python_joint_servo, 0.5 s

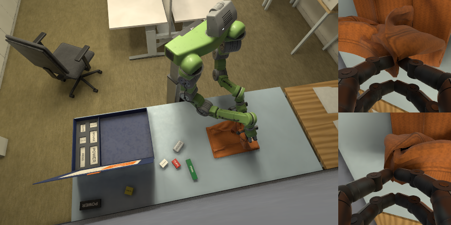R joints -16 6 39 78 140 119 8, 611 -47 196, 43 13 -89, -78 56 -29, 0, tips 18 -9 144, 18 7 143, -18 5 142, -18 -5 142. L joints -32 -23 48 103 25 -123 35, 470 44 193, 53 2 -85, -72 55 -43, 1, tips 19 10 144, 18 -7 144, -18 -5 143, -18 5 143. Torso joints 719. Base. Camera 467 -763 1459, -29 31 -91, 69 72 2
right.servo_j([-0.271, 0.104, 0.677, 1.369, 2.451, 2.074, 0.144])
right.gripper.move(0.000)
right.move_thumb(0.018, -0.009, 0.144)
right.move_index(0.018, 0.007, 0.143)
right.move_middle(-0.018, 0.005, 0.142)
right.move_ring(-0.018, -0.005, 0.142)
left.servo_j([-0.556, -0.408, 0.829, 1.795, 0.444, -2.149, 0.605])
left.gripper.move(0.001)
left.move_thumb(0.019, 0.010, 0.144)
left.move_index(0.018, -0.007, 0.144)
left.move_middle(-0.018, -0.005, 0.143)
left.move_ring(-0.018, 0.005, 0.143)
torso.move(0.719)
base.move(0.000, 0.000, 0.000)

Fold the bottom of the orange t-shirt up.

right.servo_j([-0.327, 0.221, 0.616, 1.272, 2.462, 2.010, 0.228])
right.move_thumb(0.018, 0.015, 0.130)
right.move_index(0.018, -0.026, 0.122)
right.move_middle(-0.018, -0.025, 0.123)
right.move_ring(-0.018, 0.025, 0.122)
left.servo_j([-0.426, -0.391, 0.819, 1.791, 0.482, -2.108, 0.479])
left.gripper.move(0.000)
left.move_thumb(0.019, -0.015, 0.130)
left.move_index(0.018, 0.027, 0.121)
left.move_middle(-0.018, 0.027, 0.121)
left.move_ring(-0.018, -0.027, 0.120)
base.move(-0.020, -0.031, -0.002)
